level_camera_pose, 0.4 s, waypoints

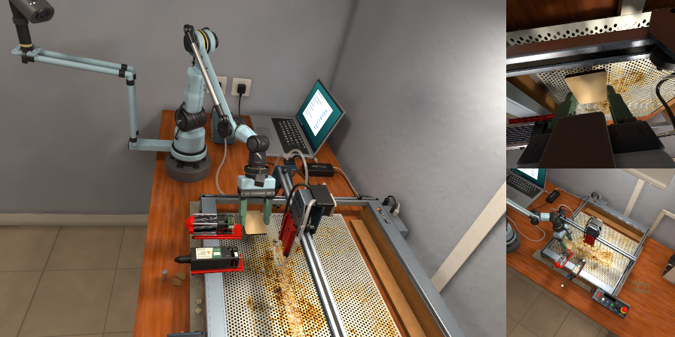R 110 671 685, 10 89 -44, 98 0 22, 59. Camera 752, 9 58 81, 99 -16 0
R528668421510589456598500522059

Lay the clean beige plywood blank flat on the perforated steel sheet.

R528674419510589456598500521049
